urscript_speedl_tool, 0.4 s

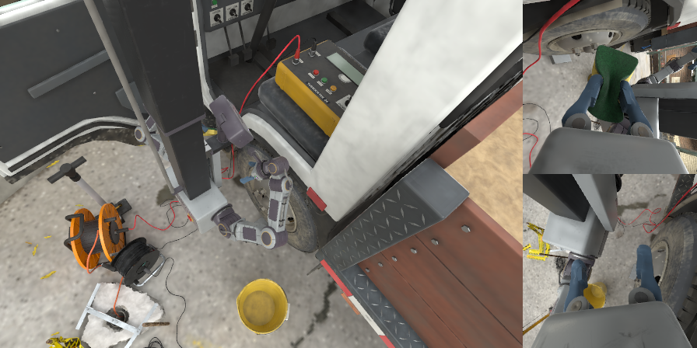R 37 1020 558, -59 77 24, 37 0 93, 72. L -180 1196 898, 79 39 -47, -4 -74 -67, 21. Base. Camera 1988, 8 88 48, 100 -9 0

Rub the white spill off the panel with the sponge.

speedl(in_tool([0.000, 0.000, 0.000, 0.00, 0.00, 0.00]), a=5) # right
rq_move(0) # right
speedl(in_tool([0.000, 0.000, 0.000, 0.00, 0.00, 0.00]), a=5) # left
rq_move(195) # left
set_base([0.000, 0.000, 0.000])
